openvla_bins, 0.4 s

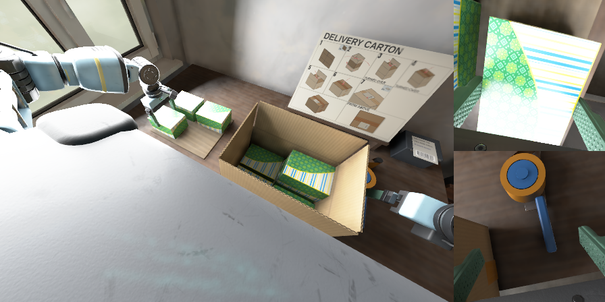R 405 132 360, 26 11 96, 86 44 -28, 110. L -277 -159 688, 0 54 84, -50 73 -46, 100. Base. Head 31 57. Camera 576, 0 -54 -84

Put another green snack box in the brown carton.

128 128 128 128 128 128 255 128 115 108 128 128 128 219 128 128 128 128 128
